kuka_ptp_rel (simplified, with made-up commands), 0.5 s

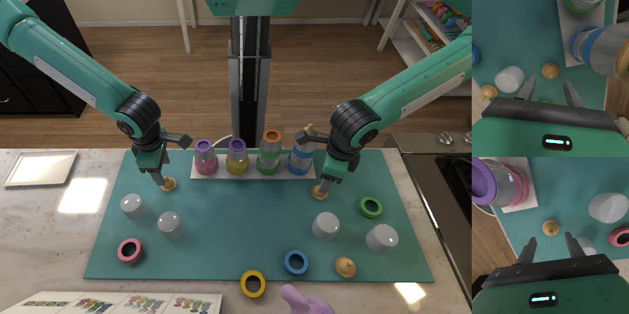R joints 88 46 -120 107 -102 61 -25, 515 -243 84, -1 0 -100, 100 -1 -1, 60. L joints 77 41 -104 102 -105 70 -48, 541 188 85, 0 -1 -100, -92 38 0, 58. Torso joints 857. Base. Camera 905 -28 668, -60 -3 -80, -2 100 -2

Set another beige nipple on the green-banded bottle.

R: PTP_REL {A1 0.01, A2 0.02, A3 -0.01, A4 0.05, A5 -0.04, A6 0.00, A7 0.04}
L: PTP_REL {A1 -4.24, A2 -2.08, A3 -1.33, A4 -4.33, A5 -3.41, A6 -3.42, A7 0.11}
